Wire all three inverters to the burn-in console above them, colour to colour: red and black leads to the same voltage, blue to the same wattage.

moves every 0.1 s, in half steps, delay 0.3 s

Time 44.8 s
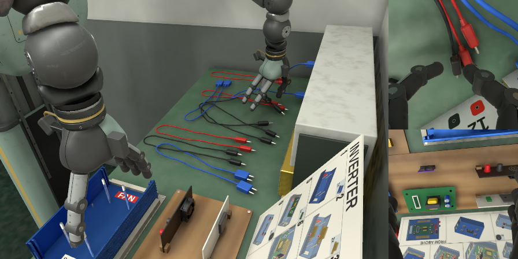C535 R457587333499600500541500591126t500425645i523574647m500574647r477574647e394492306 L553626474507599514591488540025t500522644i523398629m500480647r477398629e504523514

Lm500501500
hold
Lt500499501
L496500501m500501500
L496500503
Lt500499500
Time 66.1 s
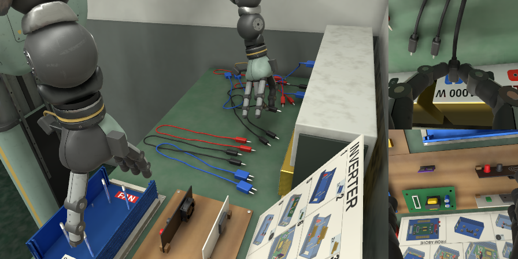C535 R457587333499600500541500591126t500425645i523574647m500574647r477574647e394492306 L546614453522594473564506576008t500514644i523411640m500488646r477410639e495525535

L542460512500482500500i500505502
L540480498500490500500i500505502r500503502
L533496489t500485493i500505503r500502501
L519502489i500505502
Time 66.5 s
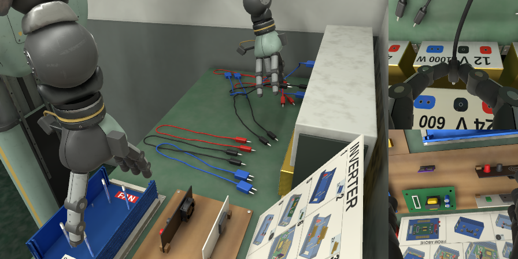C535 R457587333499600500541500591126t500425645i523574647m500574647r477574647e393492306 L554602457527594477549507587008t500514644i523416642m500489646r477415642e495520535

hold
L498496500
Lr500501500
hold
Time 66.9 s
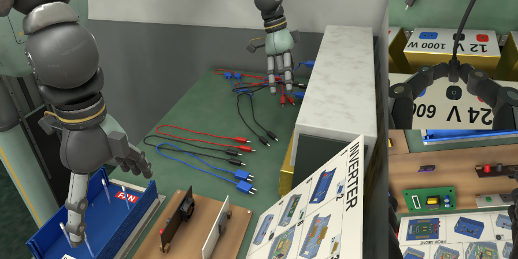C535 R458587333499600500541500591126t500425645i523574647m500574647r477574647e393492306 L559602455527594478548507587008t500514644i523422645m500489646r477417643e497520531

Lr500502501
L504498497500498500500r500503501
L515498492500496500500
L519496491
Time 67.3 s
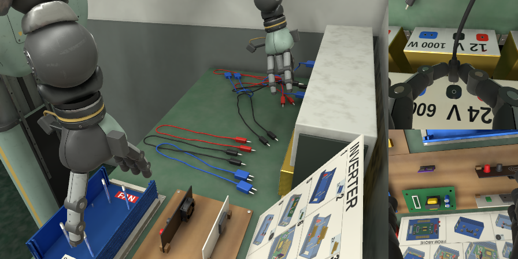C535 R458587333499600500541500591126t500425645i523574647m500574647r477574647e393492306 L559601456527594478548507587008t500514644i523423645m500489646r477418643e497520531

L515496492r500502501
L511498494
L508498497
L506498497
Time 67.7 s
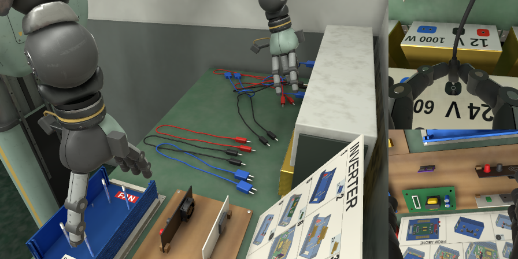C535 R458587333499600500541500591126t500425645i523574647m500574647r477574647e393492306 L563601454527594479547507588008t500514644i523423645m500489646r477421645e499520528

L504498497
L502498498
hold
hold
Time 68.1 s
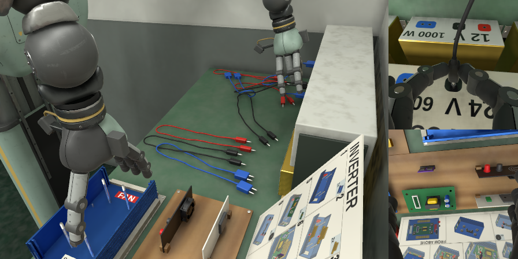C535 R457587333499600500541500591126t500425645i523574647m500574647r477574647e393492306 L564601453527594478547507588008t500514644i523423645m500488646r477423645e500520526

L500498500t500483493m500526486
Lt500480490m500531482
L504498497t500475487m500537476
L511500494t500472484m500540471
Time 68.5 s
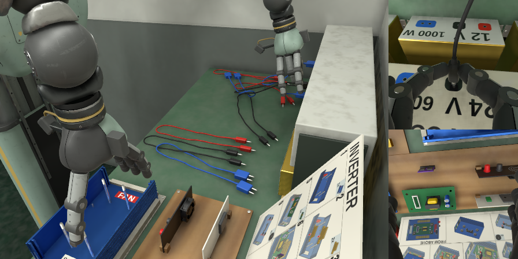C535 R457587333499600500541500591126t500425645i523574647m500574647r477574647e393492306 L565601453528594478547507588008t500514644i523423645m500489646r477423645e500520526

L517502490t500470482m500544467
L520500487t500469481m500545464
L520498487
hold
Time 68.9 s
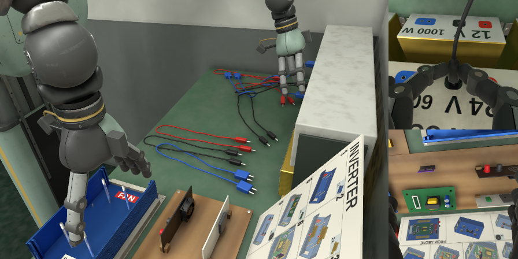C535 R457587333499600500541500591126t500425645i523574647m500574647r477574647e394492306 L566601452527594479547507588007t500513644i523423645m500489646r477423645e500520524

hold
hold
L502500498
L492500503
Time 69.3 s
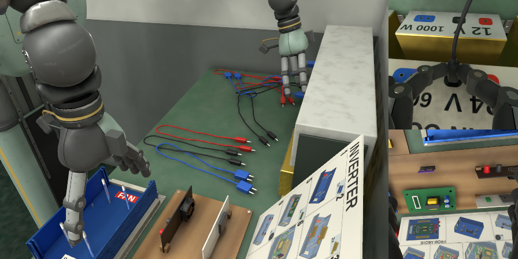C535 R457586333499600500541500591126t500425645i523574647m500574647r477574647e394492306 L567601452527594479547506588007t500513643i523423645m500488646r477423645e501520522

L490500503
hold
hold
L494500501t500476487m500537476
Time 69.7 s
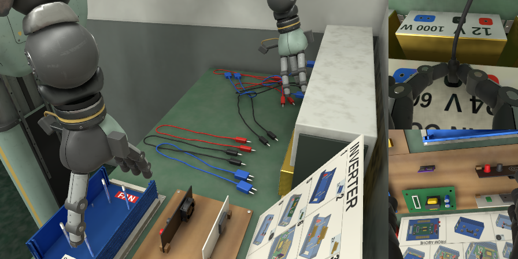C535 R458587333499600500541500591126t500425645i523574647m500574647r477574647e394492306 L567601452528594478546507588007t500513643i523423645m500489646r477423645e501520524

Lt500491496m500514494
Lt500501500m500501500
Lm500499500
hold
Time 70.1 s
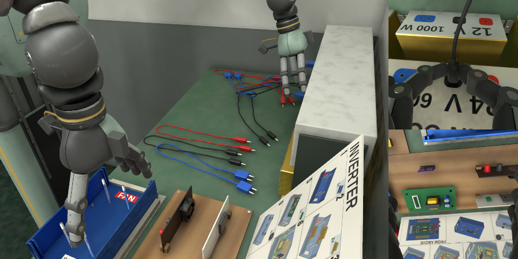C535 R458587333499600500541500591126t500425645i523574647m500574647r477574647e393492306 L567601452528594478547507588009t500514644i523423645m500488646r477423645e500520524

Lt500500499
Lt500502500i500498499m500498500r500498499
Lt500506500i500491495m500494499r500491495
Lt500507501i500486493m500494500r500486492
Lt500505501i500482490m500496500r500486492
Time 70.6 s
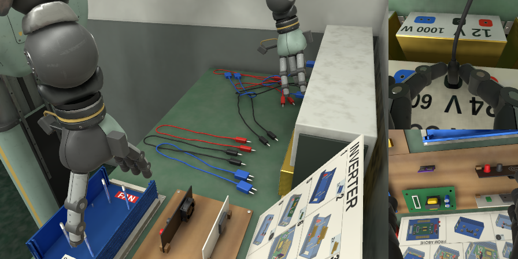C535 R458587333499600500541500591126t500425645i523574647m500574647r477574647e393492306 L566601452528594478547507588013t500516644i523422645m500486647r477422645e500520525

L496494501t500502501r500487492
L491476505i500490492r500489492
L484458512i500494495r500491493e494478513
L484458527500506500500
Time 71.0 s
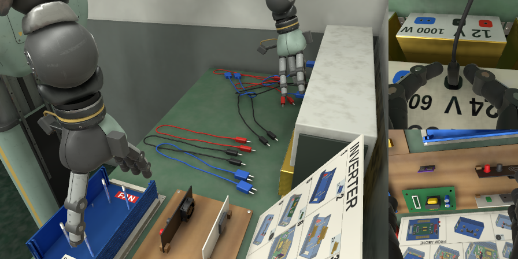C535 R458587333499600500541500591126t500425645i523574647m500574647r477574647e393492306 L566601452527594478547507588024t500521645i523404635m500481646r477407637e500520525

L487472538500516500500
L494486545500526500500i500497497r500499499
L499494547500532500500
L499500553500534500500
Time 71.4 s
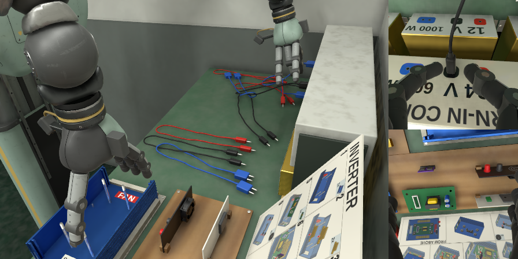C535 R457587333499600500541500591126t500425645i523574647m500574647r477574647e393492306 L563594457526594477552506585024t500522645i523399631m500481646r477398630e497517531

L500500555500534500500i500497497
L500500557500534500500
L500500559500534500500
L500502557500534500500
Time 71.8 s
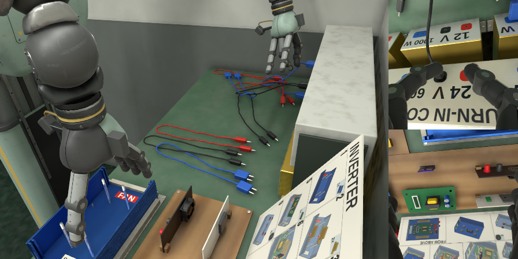C535 R458587333499600500541500591126t500425645i523574647m500574647r477574647e394492306 L564594468520594471571507570024t500522645i523400632m500481646r477398630e494517538

L500502557500534500500
L500504555502534500500
L499508551502534500500
L499524547500530500500
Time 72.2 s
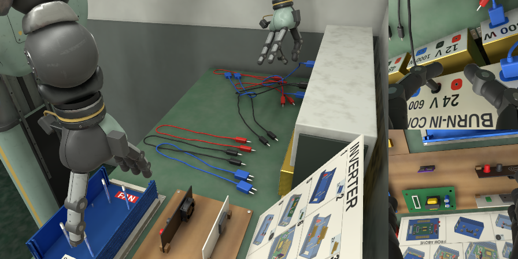C535 R458587333499600500541500591126t500425645i523574647m500574647r477574647e394492306 L564594481512594467587507549024t500522645i523400631m500481646r477398629e491517542

L500542540500524500500e511504490
L499568533500518500500
L499586522502512498500
L496592517502508500500
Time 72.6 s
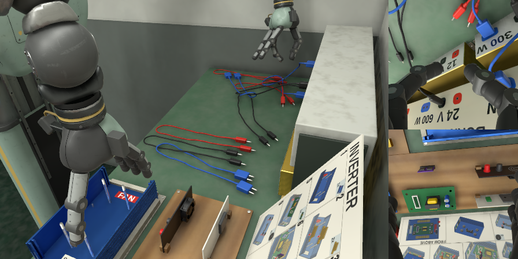C535 R458587333499600500541500591126t500425645i523574647m500574647r477574647e394492306 L564600491504594465595507529024t500522645i523400631m500481646r477398629e492517541

L497578510500506500500
L497560508500506498500
L497544507
L496522503
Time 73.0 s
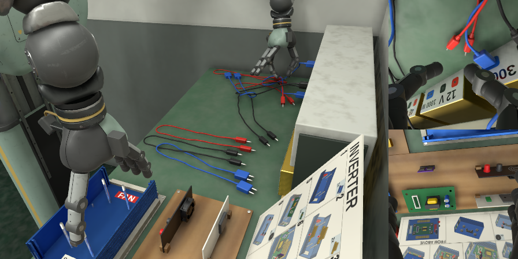C535 R458587333499600500541501591126t500425645i523574647m500574647r477574647e394492306 L564618495501594465597507522024t500522645i523400631m500481646r477398629e494524537

L496506501500500500500
L498498500
hold
L498496498502502500500
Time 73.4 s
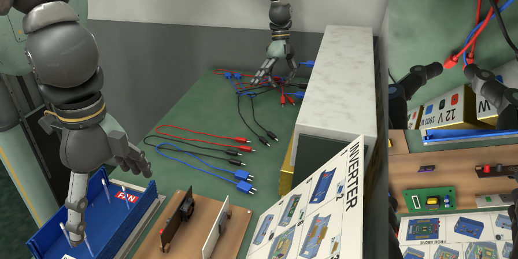C535 R458587333499600500541501591126t500425645i523574647m500574647r477574647e394492306 L564625496501594465598506520024t500522645i523400631m500481646r477398629e494527536

L497498490509512495500
L495498482515522492500
L495498477519526491500
L495498477521526491500
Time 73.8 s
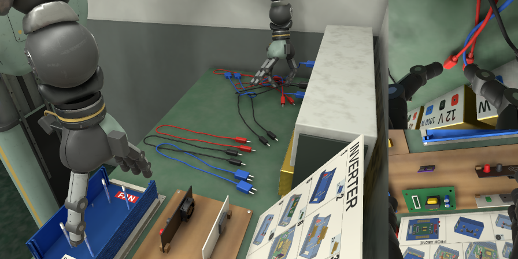C535 R458587333499600500541501591126t500425645i523574647m500574647r477574647e394492306 L564625495501595468599505516024t500522645i523400631m500481646r477398629e495526535

L495500479523526491500
L495500479521526491500
L493500479521526491500
L495502479519526491500
